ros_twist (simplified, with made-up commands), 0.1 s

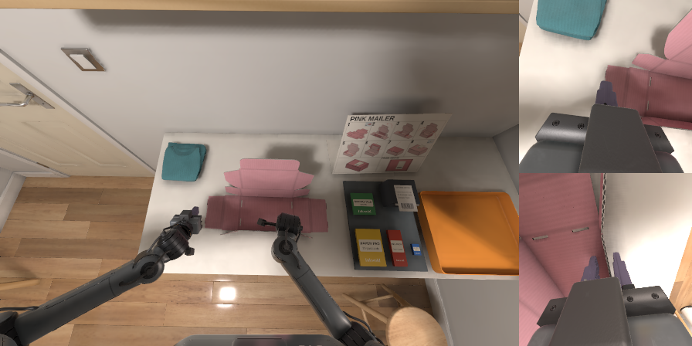R 297 -92 51, 0 0 -100, -100 3 0, 29. L 364 251 138, 62 -2 -79, -3 -100 0, 0. Base. Head 0 69. Camera 216 0 931, 36 0 -93, 0 -100 0

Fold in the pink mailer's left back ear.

right_twist: {linear: {x: 0.010, y: 0.006, z: 0.095}, angular: {x: 0.00, y: 0.00, z: 0.00}}
right_gripper: {position: 0.029}
left_twist: {linear: {x: 0.000, y: 0.000, z: 0.000}, angular: {x: 0.00, y: 0.00, z: 0.00}}
left_gripper: {position: 0.000}
cmd_vel: {linear: {x: 0.000, y: 0.000}, angular: {z: 0.00}}
head: {pan: 0.00, tilt: 0.00}
